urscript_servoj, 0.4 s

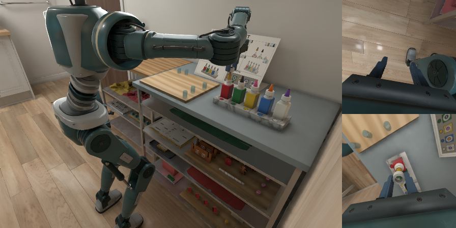R joints 92 64 -80 89 -89 102 -52, 476 -396 1033, -1 0 -100, 97 -23 -1, 30. L joints 26 40 -117 73 -162 28 -86, 144 290 462, -1 0 -100, -1 -100 0, 61. Torso joints 395. Base. Camera -311 -790 1309, 61 59 -53, 70 -71 1
servoj([1.6112, 1.1219, -1.4042, 1.5480, -1.5568, 1.7802, -0.9070]) # right
rq_move(186) # right
servoj([0.4582, 0.7018, -2.0348, 1.2807, -2.8232, 0.4854, -1.5091]) # left
rq_move(113) # left
set_torso([0.395])
set_base([0.000, 0.000, 0.0000])

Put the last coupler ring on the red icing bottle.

servoj([1.5725, 1.1274, -1.4137, 1.5581, -1.5714, 1.7355, -0.9051]) # right
rq_move(202) # right
